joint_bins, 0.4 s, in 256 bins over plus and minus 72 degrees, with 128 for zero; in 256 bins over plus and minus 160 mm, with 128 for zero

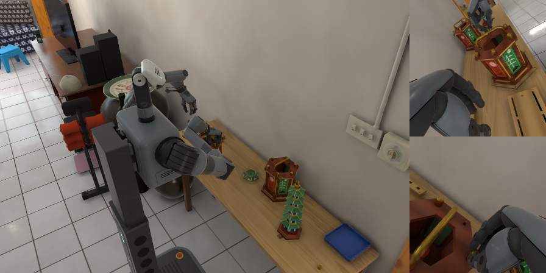R joints 50 0 -77 83 7 -89 90, 484 196 202, 5 1 -100, 100 -1 5, 5, tips 17 36 123, 24 57 124, 6 58 124, -14 43 57. L joints 48 79 -64 54 138 -75 -97, 517 540 225, 0 0 -100, -34 94 0, 27, tips 17 -25 123, 25 -68 125, 6 -68 125, -13 -40 67. Torso joints 779. Base. Camera -307 -1063 1345, 40 70 -59, 85 -53 -4

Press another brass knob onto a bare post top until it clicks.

127 127 127 125 127 130 129 0 128 128 128 128 128 128 128 128 128 128 128 128 128 127 128 127 128 128 128 72 128 128 128 128 128 128 128 128 128 128 128 128 128 128 128 128
